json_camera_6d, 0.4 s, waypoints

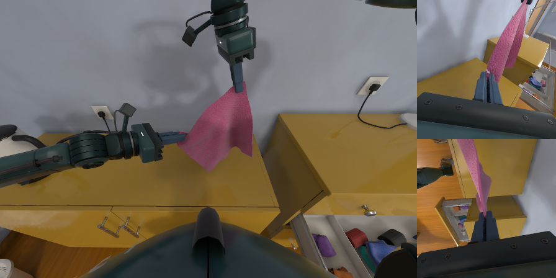R 77 -136 359, 27 67 69, -17 -67 72, 3. L -86 -8 420, 78 -16 61, 58 56 -60, 3. Base. Head 0 43. Camera 798, 0 -73 -68
{"right": {"position": [0.077, -0.136, 0.359], "rotation": [-0.949, 0.309, 0.068, -0.168, -0.673, 0.721], "gripper": 0.003}, "left": {"position": [-0.086, -0.008, 0.420], "rotation": [0.244, -0.817, -0.523, 0.576, 0.556, -0.599], "gripper": 0.003}, "base": [0.000, 0.000, 0.000], "head": [-0.001, 0.752]}

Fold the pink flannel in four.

{"right": {"position": [0.078, -0.136, 0.358], "rotation": [-0.949, 0.308, 0.068, -0.167, -0.674, 0.719], "gripper": 0.000}, "left": {"position": [-0.087, -0.007, 0.422], "rotation": [0.252, -0.820, -0.514, 0.580, 0.553, -0.597], "gripper": 0.001}, "base": [0.000, 0.000, 0.000], "head": [0.000, 0.752]}
